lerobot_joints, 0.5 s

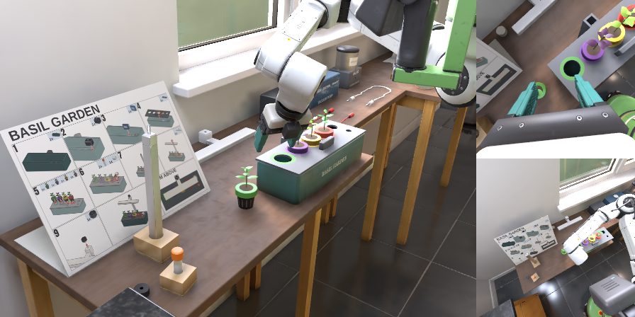R joints 40 106 -99 127 -105 97 135, 710 20 160, 35 -40 -85, -74 -67 1, 72. Torso joints 345. Base. Camera 423 976 604, 33 -83 -44, -93 -38 2
{"j1.pos": 39.8, "j2.pos": 106.0, "j3.pos": -98.9, "j4.pos": 127.3, "j5.pos": -104.7, "j6.pos": 96.6, "j7.pos": 135.0, "grip.pos": 77, "t1.pos": 345.4, "forward.pos": 0.0, "left.pos": 0.0, "turn_left.pos": 0.0}

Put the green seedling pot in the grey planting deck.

{"j1.pos": 32.9, "j2.pos": 101.4, "j3.pos": -102.6, "j4.pos": 123.7, "j5.pos": -112.5, "j6.pos": 90.2, "j7.pos": 125.3, "grip.pos": 77, "t1.pos": 345.4, "forward.pos": 0.1, "left.pos": -0.2, "turn_left.pos": 0.0}
